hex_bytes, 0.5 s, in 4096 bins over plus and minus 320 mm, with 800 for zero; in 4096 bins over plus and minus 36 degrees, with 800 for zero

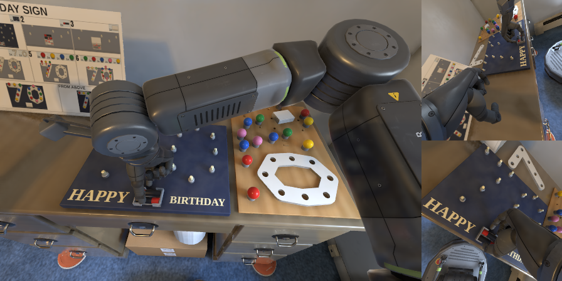R -115 369 173, -3 91 -41, 0 41 91, 24, tips 15 19 124, 16 71 124, 7 44 74, -10 41 65, -22 40 58. L -428 257 222, 0 100 0, -88 0 -48, 31, tips 16 -15 107, 16 -79 107, 6 -44 74, -10 -40 66, -22 -39 59. Base. Head -15 33. Camera 411, 6 75 66, 100 -8 0

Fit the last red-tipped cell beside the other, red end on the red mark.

7E17BD74A800800800AB08008008007FF8038048008008008007FA8068037F680E7FD800802800800800AD4800800800800800800800800800800800800800800800800800800800800
